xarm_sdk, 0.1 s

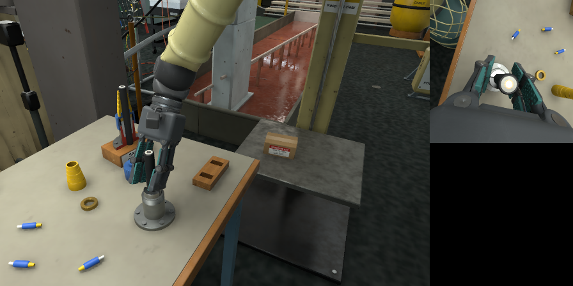R 779 -224 119, -17 47 -87, 94 34 0, 37. Camera 346 19 513, 60 -60 -53, -69 -72 4
arm.set_servo_cartesian([778.9, -223.6, 119.4, 179.8, -29.8, 110.2])
arm.set_gripper_position(281)

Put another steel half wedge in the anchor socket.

arm.set_servo_cartesian([779.1, -222.9, 108.0, 179.6, -29.7, 110.2])
arm.set_gripper_position(0)
